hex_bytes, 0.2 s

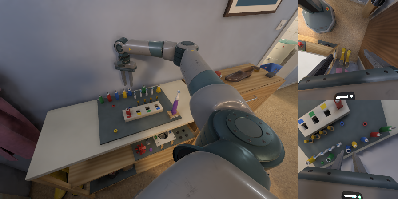R -146 480 649, 0 100 0, -97 0 26, 35. L -633 339 -117, 0 100 0, -72 0 -70, 128. Base. Head -44 44. Camera 596, 0 70 72, 100 0 0

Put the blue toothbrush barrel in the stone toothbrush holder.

8067FF8B2800800800BA2800800800800800800000800800800800800
